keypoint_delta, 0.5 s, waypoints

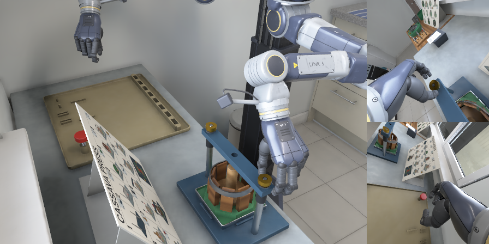R -274 451 962, 0 100 0, 2 0 -100, 20, tips 16 23 106, 17 71 108, 6 43 74, -10 41 66, -21 39 60. L 188 513 491, -1 100 0, -33 0 94, 42, tips 21 -15 125, 24 -72 126, 7 -72 125, -10 -40 66, -21 -39 60. Base. Camera 725, 0 59 81, 100 1 0

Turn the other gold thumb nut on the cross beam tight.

R500500499501501504501501495t500500500i500500500m500500500r500500500l499500500 L511501464494500488506501514t493490499i500501500r500500500l500500500 B500500501
